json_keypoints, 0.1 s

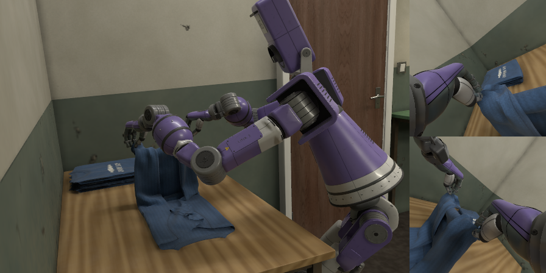R 535 0 1058, 45 1 -89, 89 1 45, 0, tips 18 42 123, 21 58 126, 4 55 125, -13 50 121. L 695 148 1053, 40 -16 -90, -83 35 -43, 0, tips 16 -43 122, 20 -58 125, 4 -58 125, -13 -53 122. Base. Camera -104 1280 1361, 40 -89 -21, -92 -39 -7
{"right": {"points": [480.2, -0.6, 1164.5, 525.8, 0.3, 1053.0, 543.6, 0.6, 1062.1], "thumb": [17.8, 42.1, 123.1], "index": [20.9, 57.8, 125.9], "middle": [3.6, 54.6, 125.1], "ring": [-12.9, 50.2, 121.2]}, "left": {"points": [646.5, 167.2, 1161.6, 686.2, 151.6, 1049.0, 702.9, 144.7, 1057.6], "thumb": [16.4, -43.1, 121.8], "index": [19.7, -58.1, 125.0], "middle": [4.2, -57.5, 125.2], "ring": [-12.8, -52.6, 121.9]}, "base": [0.0, 0.0, 0.000]}

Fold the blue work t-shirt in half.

{"right": {"points": [466.8, 11.0, 1165.3, 512.3, 13.7, 1053.8, 530.1, 14.7, 1062.9], "thumb": [17.5, 58.6, 116.0], "index": [20.1, 43.0, 120.0], "middle": [4.5, 49.8, 122.4], "ring": [-13.0, 50.7, 121.2]}, "left": {"points": [633.3, 180.8, 1160.4, 673.2, 165.9, 1047.8, 690.0, 159.3, 1056.4], "thumb": [16.9, -56.3, 116.2], "index": [19.9, -47.1, 120.8], "middle": [4.4, -51.8, 122.6], "ring": [-12.8, -52.5, 121.9]}, "base": [-0.1, 0.1, 0.000]}
